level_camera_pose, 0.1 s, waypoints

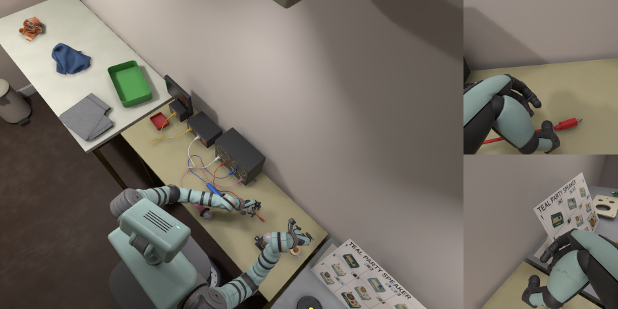R 378 1172 271, 28 69 67, 84 17 -52, 13, tips 14 21 90, 14 58 92, 5 36 63. L 217 1420 420, 53 71 -47, -62 -5 -78, 14, tips 14 -21 90, 14 -58 91, 5 -36 62. Base. Camera 1464, 5 88 48, 100 -6 0
R594793318528569567584517448013t500500500i500500500m500500500 L554855355553571453438495422014t500500500i500500500m500500500 B500500500

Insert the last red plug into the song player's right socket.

R594793318528569567583518447014t499500500i500501500m500500499 L555857354552571453436495423015i501499500
